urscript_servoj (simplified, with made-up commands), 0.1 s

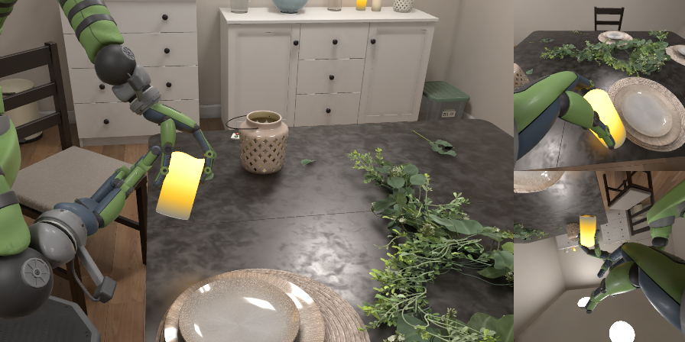R joints 39 26 -18 102 65 107 77, 518 -478 1116, 69 54 49, -23 80 -55, 35, tips 16 5 146, 15 77 144, 6 34 81. L joints -47 49 -3 98 -78 23 133, 571 -263 966, 1 -51 -86, -98 -19 10, 70, tips 15 4 146, 22 -81 145, 5 -81 144. Torso joints 453. Camera 549 -1157 1450, 17 87 -47, 98 -18 3
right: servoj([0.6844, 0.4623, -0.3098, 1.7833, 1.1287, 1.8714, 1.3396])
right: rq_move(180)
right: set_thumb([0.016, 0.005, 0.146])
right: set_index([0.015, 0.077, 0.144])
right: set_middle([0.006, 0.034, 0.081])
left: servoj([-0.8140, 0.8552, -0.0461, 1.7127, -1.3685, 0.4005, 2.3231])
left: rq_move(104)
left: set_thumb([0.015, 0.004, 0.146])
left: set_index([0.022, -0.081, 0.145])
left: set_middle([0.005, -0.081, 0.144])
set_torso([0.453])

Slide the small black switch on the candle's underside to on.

right: servoj([0.6842, 0.4630, -0.3099, 1.7837, 1.1297, 1.8714, 1.3387])
right: rq_move(179)
right: set_thumb([0.015, 0.006, 0.146])
right: set_index([0.015, 0.076, 0.144])
left: servoj([-0.9792, 0.9277, -0.1374, 1.7550, -1.4618, 0.6072, 2.3793])
left: rq_move(137)
left: set_thumb([0.017, -0.017, 0.149])
left: set_index([0.020, -0.059, 0.140])
left: set_middle([0.007, -0.070, 0.142])
